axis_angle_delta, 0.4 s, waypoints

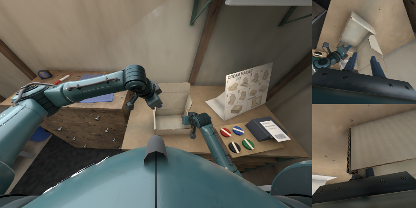R 480 -200 27, 56 4 -83, -6 100 1, 9. L 438 -5 246, 37 -31 -87, 86 46 20, 40. Base. Head 0 49. Camera 107 0 606, 66 0 -75, 0 -100 0

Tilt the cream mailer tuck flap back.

right position: 0.0 0.0 -0.1; rotation: 0.45 0.86 -0.24 0.3; gripper: 0.5
left position: 8.3 -3.8 4.4; rotation: 0.31 -0.25 -0.92 21.0
